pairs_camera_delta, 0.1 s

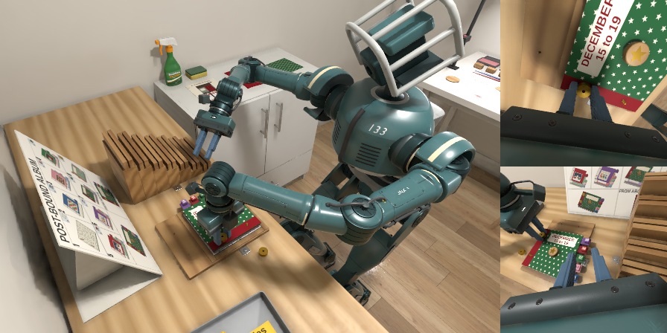R -138 -38 937, -36 92 -16, -91 -30 30, 28. L -72 181 839, -2 74 67, 71 -46 53, 23. Base. Camera 749, 2 -74 -67

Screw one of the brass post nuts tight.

L: position x=+0 y=+0 z=+0 rotation rx=-0.5 ry=+21.5 rz=+19.6 grip=-10 | base forward=+0 left=+0 turn_left=+0.0
